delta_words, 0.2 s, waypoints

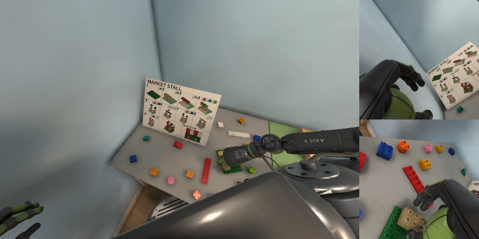R 233 592 201, -3 99 10, -99 -2 -13, 42, tips 14 19 124, 24 75 126, 6 75 126, -10 40 64, -21 39 58. L -344 365 -5, 33 64 69, -29 77 -57, 42, tips 15 -18 124, 24 -76 126, 6 -75 125, -10 -40 66, -21 -39 59. Base. Head -19 51. Camera 636, 0 77 63, 100 0 0

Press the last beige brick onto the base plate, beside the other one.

R right 1 up 8 tipnear 6 tipright 1 close 1t500500500i500500500m501500500r500500501l500500501 L right 0t500500500i500499500m500500500r500500500l500500499 B500500500
